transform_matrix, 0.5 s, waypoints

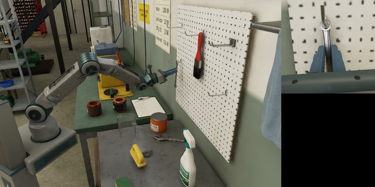R 667 -514 411, 69 -68 25, -71 -71 5, 12. Camera -516 -1041 861, 76 50 -42, 53 -84 -5
matrix: -0.140 -0.706 0.694 0.667 0.214 -0.706 -0.675 -0.514 0.967 0.054 0.250 0.411; gripper: 0.012

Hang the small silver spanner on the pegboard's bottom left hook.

matrix: -0.213 -0.708 0.673 0.675 0.226 -0.706 -0.671 -0.519 0.950 0.009 0.311 0.408; gripper: 0.000
